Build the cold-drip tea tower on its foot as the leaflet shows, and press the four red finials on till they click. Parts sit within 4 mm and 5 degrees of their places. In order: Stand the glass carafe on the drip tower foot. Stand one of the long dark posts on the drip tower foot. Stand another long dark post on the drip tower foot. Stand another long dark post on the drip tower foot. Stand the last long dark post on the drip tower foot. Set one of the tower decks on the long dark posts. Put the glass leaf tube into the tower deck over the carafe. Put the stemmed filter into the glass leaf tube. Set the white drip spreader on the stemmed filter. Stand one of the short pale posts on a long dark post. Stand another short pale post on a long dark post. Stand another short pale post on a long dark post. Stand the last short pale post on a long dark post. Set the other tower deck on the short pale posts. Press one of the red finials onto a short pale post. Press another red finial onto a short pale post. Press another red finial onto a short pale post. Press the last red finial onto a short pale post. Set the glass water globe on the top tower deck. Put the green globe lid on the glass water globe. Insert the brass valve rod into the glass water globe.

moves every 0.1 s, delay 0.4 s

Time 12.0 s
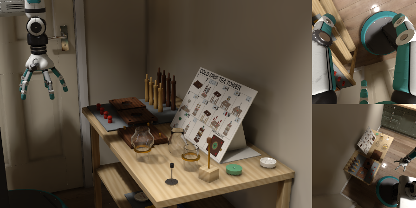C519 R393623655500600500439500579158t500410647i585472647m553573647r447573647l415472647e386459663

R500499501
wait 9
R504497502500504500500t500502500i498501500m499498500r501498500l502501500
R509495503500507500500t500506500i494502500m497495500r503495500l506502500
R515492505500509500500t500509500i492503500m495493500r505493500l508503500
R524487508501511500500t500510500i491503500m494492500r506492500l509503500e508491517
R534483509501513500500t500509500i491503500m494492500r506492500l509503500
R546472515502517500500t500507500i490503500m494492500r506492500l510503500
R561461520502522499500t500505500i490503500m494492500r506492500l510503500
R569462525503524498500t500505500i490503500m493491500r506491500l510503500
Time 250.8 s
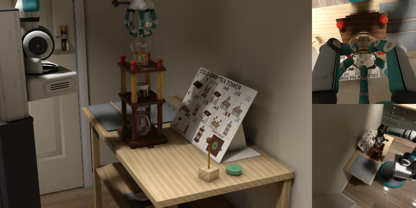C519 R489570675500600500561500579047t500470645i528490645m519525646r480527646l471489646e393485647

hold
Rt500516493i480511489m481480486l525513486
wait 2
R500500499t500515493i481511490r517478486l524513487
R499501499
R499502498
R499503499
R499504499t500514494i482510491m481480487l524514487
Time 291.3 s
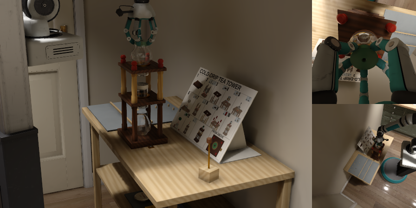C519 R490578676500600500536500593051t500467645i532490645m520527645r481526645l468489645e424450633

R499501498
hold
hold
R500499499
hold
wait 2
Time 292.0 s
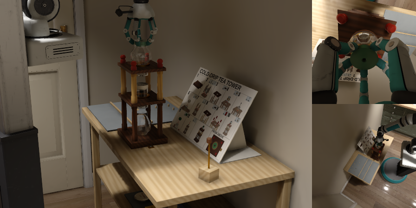C519 R490578675500600500536500593051t500467645i532490645m520527645r481526645l468490645e424450632

R500501498t500511496i479510490m489480490r512482491l521509490
R499502498t500505499i491505497m495491497r505492497l509504497
Rt500499500i500500501m500500501r500500501l500500501
Ri501500500m500501500r499500500l499500500
R500502498t500499500
Rt500499500i500500499m500500499r500500499l500500499
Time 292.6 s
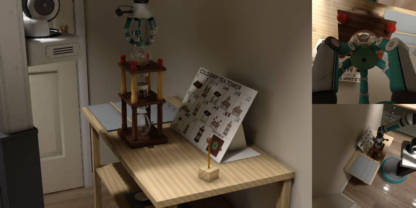C519 R490578675500600500536500593051t500467645i532490645m520527645r481526645l468489645e424450632

hold
R499493498t500497500i502500500m502501500r499502500l497499500
R499484498i503500500r498502500
R500471499t500499500
R500460499500501500500t500499500i502499500m501501500r499502500l498499500
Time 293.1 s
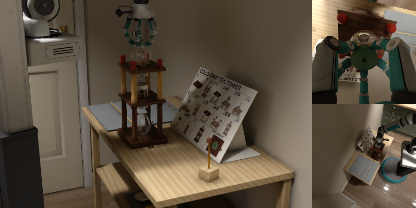C519 R490578675500600500536500593055t500465645i534489646m521529646r479528646l466489646e424450632

R499451499500502500500t500498501i501499501m501502501r499502501
R500446499500502500500i501499501m501502501r499502501l498500501
R500445498500503500500t500498501i501499501m501502501
R500445498500504500500r499501500
R500445498500505501500t500499500i501500500r499501500
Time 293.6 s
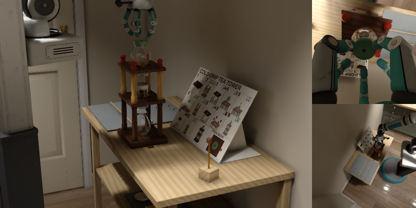C519 R490566675500600500537500593060t500462646i537488646m523530646r478530645l464488646e417449628

R501446498500505501500
R507452490500505500500m500501500
R514460479499506500500
R520485469499507501500
R524513464500507501500
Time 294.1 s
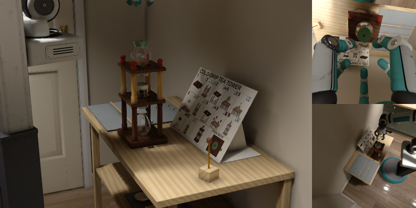C519 R489536675501600501543499590065t500460647i538487647m524532647r476532646l461488647e406448621

R525531463500507500500
R523537464500507500500
R522539465499508500500
R522540466499508499500
R522539467500508499500
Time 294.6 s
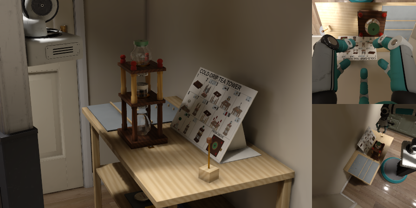C519 R497523663500600501553500585066t500459647i539487647m524533647r476533646l461488647e406448621

R521539466500508499500
R521539466499508499500
R521539466499508499500
R521539466500508499500
R521539467500508500500
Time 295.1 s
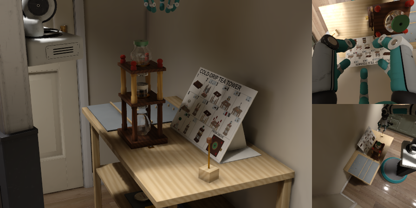C519 R510544645500600501565500576066t500459647i539487647m524533647r476533646l461488647e416448623

R521538467499508500500
R521538466499508499500
R521538466499508499500
R521538467500507499500
R521539467500507499500
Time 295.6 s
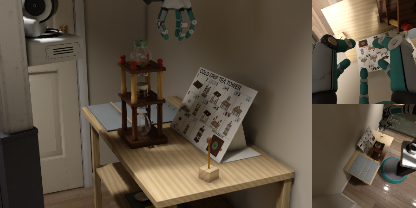C519 R522566627499600501576500565066t500459647i539487647m524533647r476533646l461488647e434452622

R520538467499507499500
R520538468499506499500
R520539469500506499500
R518542471500506499500
R515545474499505499500
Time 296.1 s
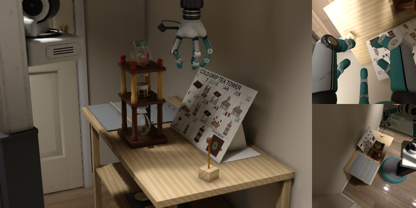C519 R534587608499600501585500553066t500459647i539487647m524533647r476533646l461488647e454462616

R513548479499504499500
R510549484500504499500
R507548489500503499500
R504544493499502499500
R501535496499502499500
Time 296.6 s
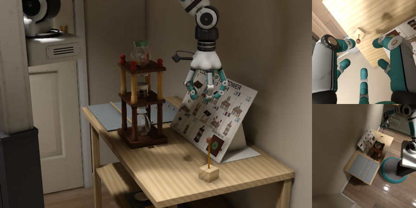C519 R545610592500600500590500544066t500459647i539487647m524533647r476533646l461488647e471479607

R499524499
R499513500
hold
hold
hold
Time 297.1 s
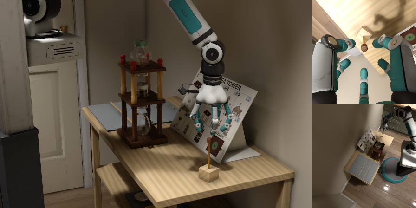C519 R549635586500600500592500539066t500459647i539487647m524533647r476533646l461488647e482497602

hold
hold
R497499501
R497498501
R498498501
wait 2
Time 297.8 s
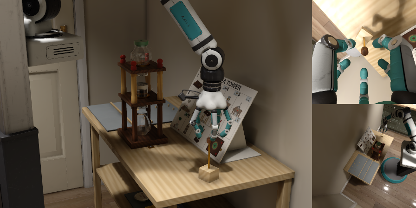C519 R549638586500600500592500538066t500459647i539487647m524533647r476533646l461488647e483499602

R499502500t500501500i499500500m499499500l501500500
R499506500t500504500i496501500m497496500r502497500l505501500
R499509501t500508500i492502500m495493500r504494500l508502500
R499510501500500500500t500510500i490503500m494491500r506492500l510503500
R498509500t500511500i489504500m494491500r507491500l511504500
R498506500t500511500i489504500m493491500r507491500l511504500
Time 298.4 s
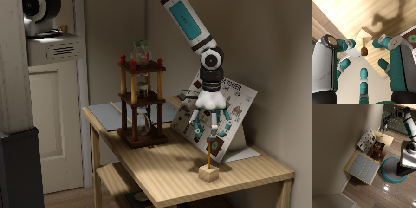C519 R549639586500600500592500538066t500459647i539487647m524533647r476533646l462488647e483499602

R499502500t500511500i489504500m493491500r507490500l511504500
Rt500511500i489504500m493490500r507490500l511504500
Rt500508500i489503500r507490500l506502500
Ri494502499m496495499r503496499l506502499
Rm498498499r502498499l503501499
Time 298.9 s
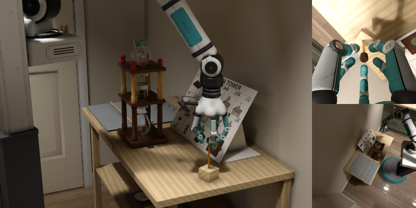C519 R549644586500600500592500538038t500474647i526492647m516522647r484523647l475492647e485503601

Rt500509495i488504492m492489492r508490492l514504492
Rt500517489i477507484m486480484r514480484l523507484
Rt500520487i473509480m483476479r517477480l528509480
R499497500t500516490i477508484m485480484r513481485l523507484
R499491500t500515491i479507486m486481485r512482486l521507486
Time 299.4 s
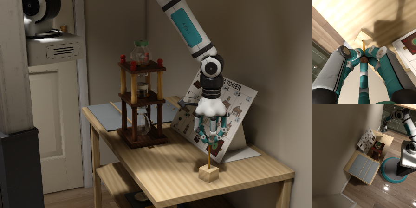C519 R549644586500600500592500538016t500484647i515495647m509513647r490513647l485495647e485503601

R499482500
R499471500
R497462501
R496454505
R493450509500499501500t500516490i477508484m485480484r513481485l523507484
